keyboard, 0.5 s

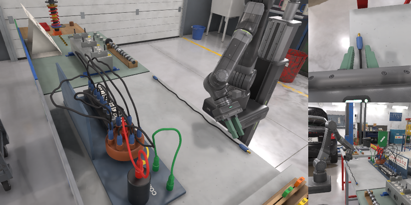R 362 543 601, 41 64 -65, -84 0 -53, 23. Base. Camera 590, 4 57 82, 100 -6 0

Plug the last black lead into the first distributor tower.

> d17 f27 s28
